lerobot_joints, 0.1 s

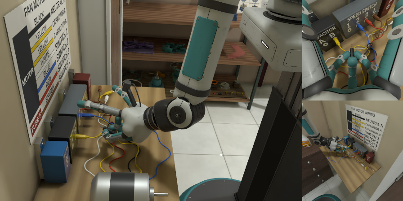R joints -44 60 107 82 -54 136, 568 217 60, 73 -40 -55, -66 -19 -73, 84, tips 0 -119 127, 112 -36 129, 7 8 144, 12 -17 93, -13 -5 145. Torso joints 863. Base. Camera 492 847 556, -4 -85 -53, -100 1 7
{"j1.pos": -44.2, "j2.pos": 60.2, "j3.pos": 107.1, "j4.pos": 81.6, "j5.pos": -53.5, "j6.pos": 136.5, "grip.pos": 53, "thumb_x.pos": 0.0, "thumb_y.pos": -118.8, "thumb_z.pos": 127.3, "index_x.pos": 112.2, "index_y.pos": -36.1, "index_z.pos": 129.2, "middle_x.pos": 6.8, "middle_y.pos": 8.0, "middle_z.pos": 144.5, "ring_x.pos": 12.0, "ring_y.pos": -17.1, "ring_z.pos": 93.0, "little_x.pos": -13.2, "little_y.pos": -4.7, "little_z.pos": 145.2, "t1.pos": 863.3, "forward.pos": 0.0, "left.pos": 0.0, "turn_left.pos": 0.0}

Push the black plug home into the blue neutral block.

{"j1.pos": -45.1, "j2.pos": 59.4, "j3.pos": 109.2, "j4.pos": 71.8, "j5.pos": -51.7, "j6.pos": 139.7, "grip.pos": 51, "thumb_x.pos": 0.0, "thumb_y.pos": -118.9, "thumb_z.pos": 127.1, "index_x.pos": 112.2, "index_y.pos": -36.0, "index_z.pos": 129.2, "middle_x.pos": 1.7, "middle_y.pos": 4.3, "middle_z.pos": 141.3, "ring_x.pos": 12.0, "ring_y.pos": -16.9, "ring_z.pos": 93.0, "little_x.pos": -7.3, "little_y.pos": -1.9, "little_z.pos": 142.0, "t1.pos": 863.3, "forward.pos": 0.1, "left.pos": 0.1, "turn_left.pos": 0.0}
